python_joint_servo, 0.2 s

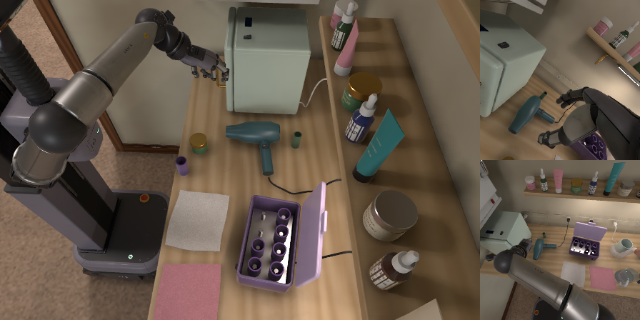R joints 143 16 75 94 -77 -73 86, 467 95 1114, 7 19 -98, 99 -10 5, 60, tips 13 4 105, 20 75 106, 5 77 105, -9 34 55. Torso joints 666. Camera 574 -549 1693, -2 55 -84, 100 5 1
arm.servo_j([2.500, 0.279, 1.302, 1.634, -1.350, -1.266, 1.499])
arm.gripper.move(0.060)
arm.move_thumb(0.013, 0.004, 0.105)
arm.move_index(0.020, 0.075, 0.106)
arm.move_middle(0.005, 0.077, 0.105)
arm.move_ring(-0.009, 0.034, 0.055)
torso.move(0.666)

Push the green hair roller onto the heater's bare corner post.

arm.servo_j([2.396, 0.314, 1.197, 1.652, -1.524, -1.068, 1.659])
arm.gripper.move(0.049)
arm.move_thumb(0.013, 0.008, 0.105)
arm.move_index(0.020, 0.074, 0.106)
arm.move_middle(0.005, 0.073, 0.105)
